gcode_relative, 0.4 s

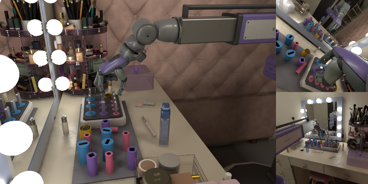R 807 46 148, -1 -9 -100, 100 -8 0, 41, tips 15 20 122, 24 76 123, 7 76 123, -9 32 78, -18 32 70. Camera 816 745 447, -13 -91 -40, -99 14 0

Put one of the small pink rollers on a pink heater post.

G91 G1 X9.1 Y21.3 Z-28.3 A-2.6 B0.0 C-2.4 S71.6
M100 (thumb) -0.1 -11.8 0.0
M100 (index) 0.0 11.2 -0.8
M100 (middle) 0.1 11.5 0.1
